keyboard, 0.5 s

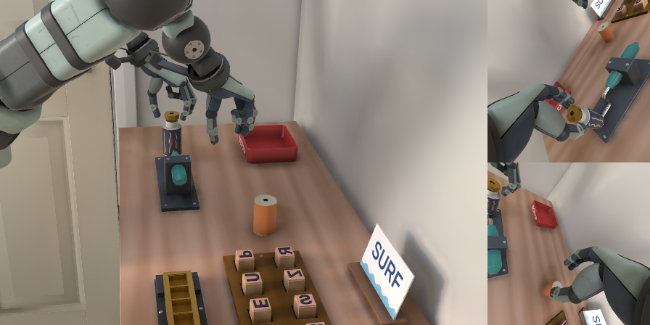R -12 422 999, 0 100 0, 74 0 68, 45, tips 13 10 104, 20 68 105, 5 68 105, -9 34 55. L -132 477 1221, -1 100 0, -100 -1 4, 40, tips 13 -13 104, 20 -65 105, 5 -66 105, -8 -34 55. Base. Camera 1415, 1 43 90, 100 -3 0

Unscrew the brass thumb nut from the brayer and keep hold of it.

R> x1 L> w3 e60 x1 thumb 0 -1 0 middle 0 1 0
